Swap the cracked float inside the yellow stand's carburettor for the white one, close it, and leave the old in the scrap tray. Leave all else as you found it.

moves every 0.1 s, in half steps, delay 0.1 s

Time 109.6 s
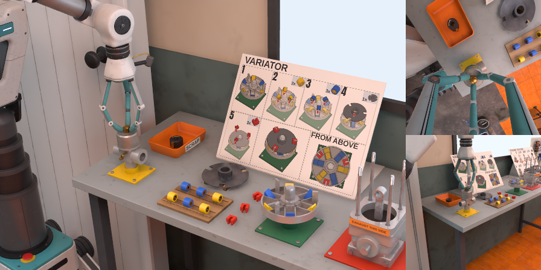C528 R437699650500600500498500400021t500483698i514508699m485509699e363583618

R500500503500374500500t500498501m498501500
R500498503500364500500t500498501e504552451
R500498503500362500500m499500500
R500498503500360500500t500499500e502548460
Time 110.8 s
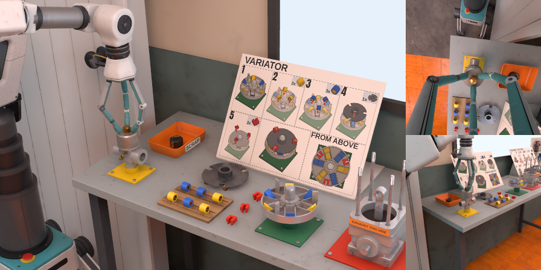C528 R437699650500600500574500568028t500479699i518510699m482510699e364607598

R500498503500360500500e503538482
R499500504500360500500
R500498503500360500500e502532487
R499498502498360499500
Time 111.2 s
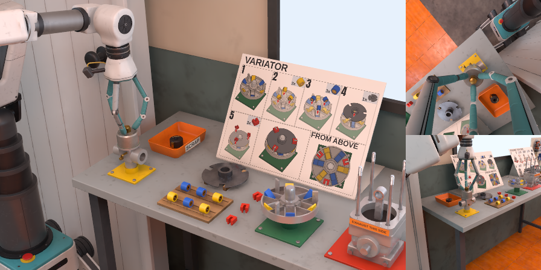C528 R437699650500600500505500600028t500479699i518510699m482510699e364612596

R500498503498362499500
R499498504500362500500e502532487
R500498503500362500500
R498498503500360500500e503528492
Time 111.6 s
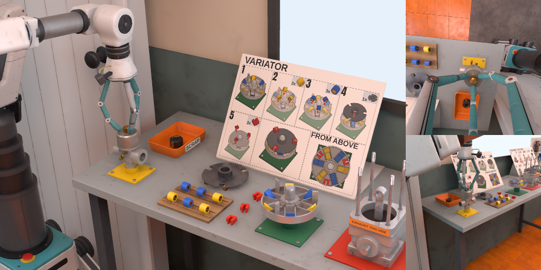C528 R437699650500600500434500575028t500479699i518510699m482510699e365617594

R500498503500360500500
R500500503500360500500
R500500503500360500500e501530491
R499500502500368500500
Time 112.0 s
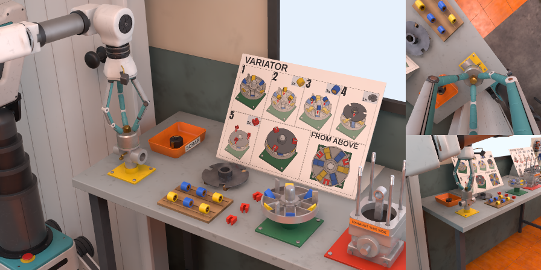C528 R437699650500600500400500507028t500479699i518510699m482510699e366622593

R499498502500404500500
R499498504500446500500
hold
hold
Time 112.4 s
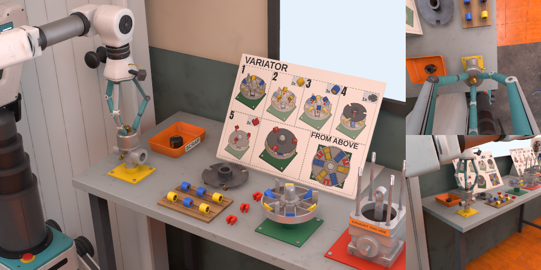C528 R437699650500600500406500466028t500479699i518510699m482510699e366624592

hold
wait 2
R499498502500496500500t500505500i496498500m503498500
R499498502500494500500
Rt500505500i496498500m503498500
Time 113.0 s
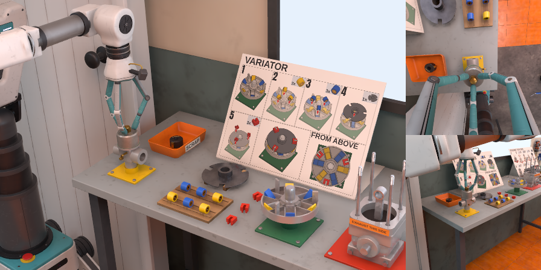C528 R437699650500600500407500464022t500483699i515509699m485509699e366625592

Rt500503500i497498500m503498500
Rt500503499i497498499m503499499
R499498504500504500500t500509497i490494496m510495496
R499498504500510500500t500515494i481489492m518490492
R499498504500520500500t500518493i478487490m521487491
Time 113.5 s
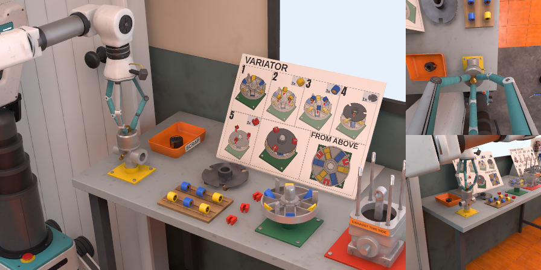C528 R437699650500600500407500464015t500486699i512507699m488507698e366625592

R499496504498538499500e497490500
R498496503498562499500
R499496502500590500500i478488490e494482501
R499496502500614500500
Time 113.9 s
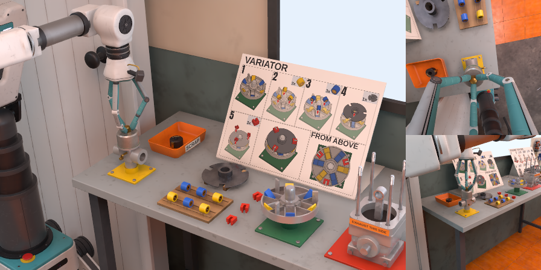C528 R437700650500600500402500481013t500487698i512506699m489507698e366624592

R499496502500628500500e495476504
R500496503500634500500
R500496503500636500500e497468510
R499496504500638500500
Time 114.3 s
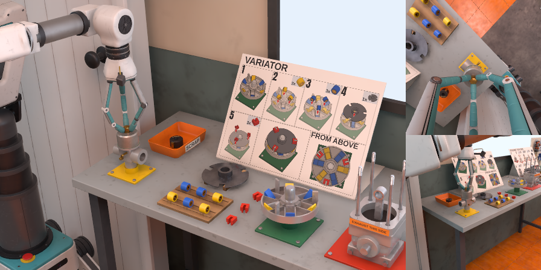C528 R437700650500600500415500553013t500487698i511507698m489507698e365619593

R499496504500640500500
R499496504500640500500e497470510
R500496503500638500500
R500496503499638502500e498468513
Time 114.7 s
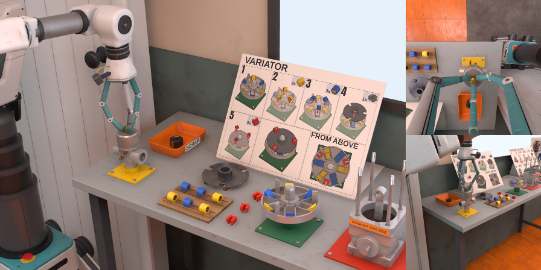C528 R437700650500600500477500597013t500487698i511506698m489507698e364614595

R500496503499638502500
R500496503500638500500m519486491e495464514
R500496503500638500500
R500496503500640500500e495464516
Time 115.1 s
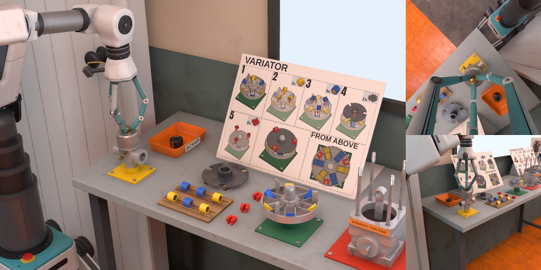C528 R437700650500600500551500586013t500487698i512506698m489507698e364608597

R500496503500640500500
R500496503500640500500e496460522
R499496502500638500500
R499496502500638500500e496456526
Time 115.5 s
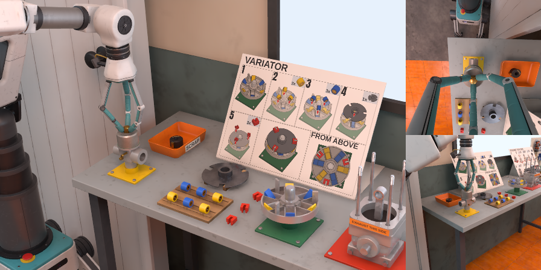C528 R437700650500600500597500526013t500487698i511506698m489507698e364602601

R500496503500638500500
R500496503500634500500
R500496503500612500500e498466526
R499496502500588500500
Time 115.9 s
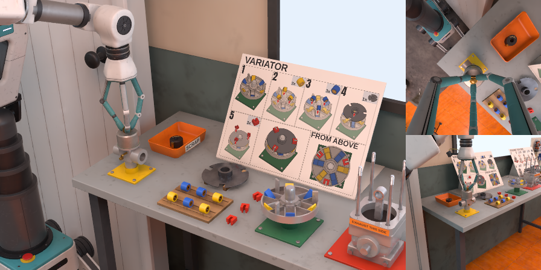C528 R437700650500600500588500453013t500487698i511506698m488507698e363595605

R500496503500568500500
R499496504500558500500i477490490m518485491
R500496503500556500500
R500496503500554500500e500480520
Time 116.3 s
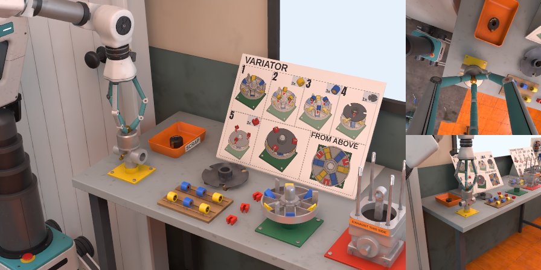C528 R437700650500600500563500422014t500487698i512505698m490508698e363592608

R500496503499554502500t500516494i475492490m516483491
R500496503499554502500
R500496503498554499500
R500496503498556499500i474494490m515480491
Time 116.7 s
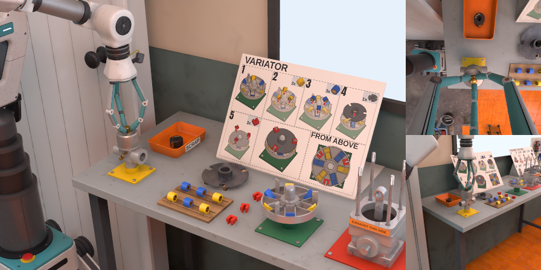C528 R437700650500600500537500407014t500487698i513504698m491509698e363588612

R500496503498556499500
R500496503500556500500i473496490m513479491
R500496503500554500500e502482521
R500496503500554500500t501517494i472498490m512477491
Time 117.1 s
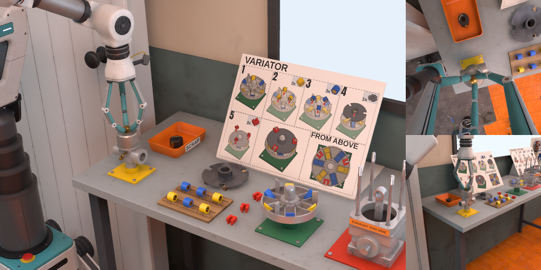C528 R437700650500600500508500400014t500486698i513503698m491509698e363585615

R500496503500556500500
R496498502499556502500t501517494i475500491m513474490
R493496503500554500500
R492496504500554500500t501516494i476502491m514472489e500482527
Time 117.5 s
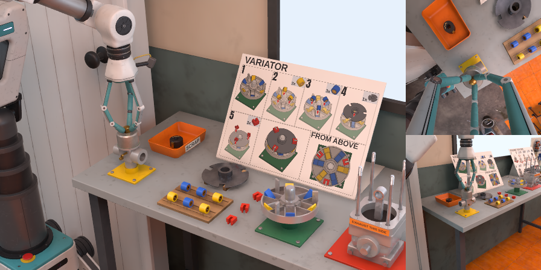C528 R438700650500600500477500403013t500487698i510502698m489511698e363582619

R494496505500554500500
R494496505499554502500i475504491m514472490
R494496505499554502500
R494496505500552500500
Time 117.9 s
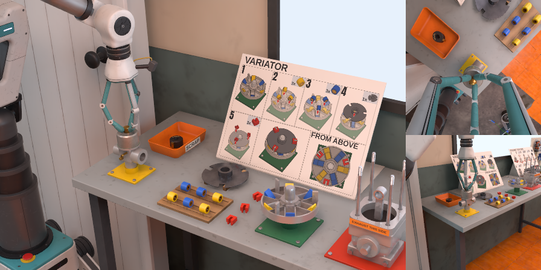C528 R438700649500600500450500414013t500488698i510502698m489511698e363579624

R493498507500538500500
hold
hold
hold
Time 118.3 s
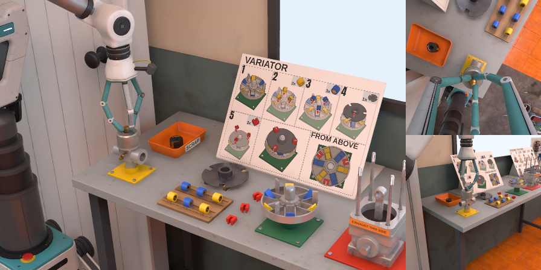C528 R438700649501600500434500425012t500488698i510501698m490512698e363578626

Rt501515495i475507492
hold
R498498503500500500500
hold
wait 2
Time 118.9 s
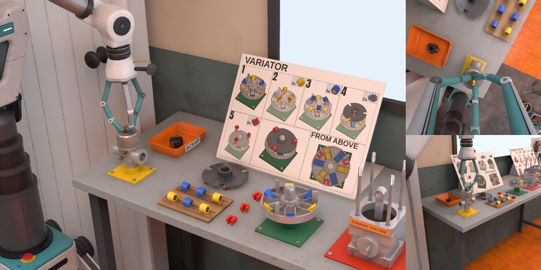C528 R438700649501600500433500425012t500488698i508501697m490512699e363578626

R499498504
hold
Rt501515495i478507492
hold
hold
R499498504
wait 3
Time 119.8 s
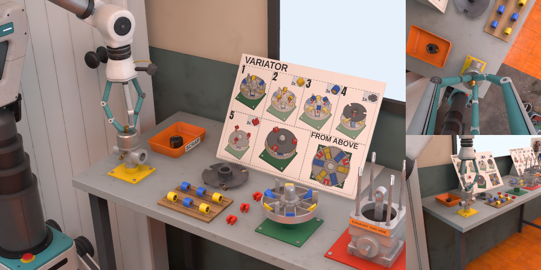C528 R438700649501600500433500425011t500488698i507501697m489513699e363578626

R495496506t500508497i488503496m512487494
R490496510502502501500t500501500i498501500m502497500
Rt500499500i501500500m499500500
R491494509t500498500i500501500m497499500
R493482507499500502500t500498500i499502499m496499500
R495464504499496502500t500498500i499502499m497500500
